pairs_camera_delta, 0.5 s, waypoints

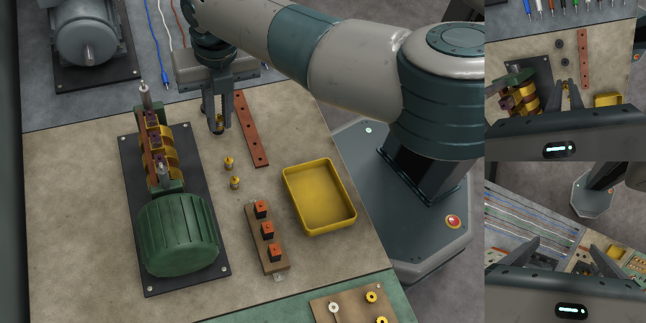R 53 -513 753, -1 53 85, 52 73 -45, 128. L -41 -72 842, -1 54 84, 96 -22 15, 16. Camera 763, 2 -53 -85

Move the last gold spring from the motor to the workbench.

R: position x=+0 y=+0 z=+0 rotation rx=+0.0 ry=-0.1 rz=+0.1 | L: position x=+4 y=+24 z=+42 rotation rx=+0.1 ry=-0.1 rz=+0.1 grip=-16
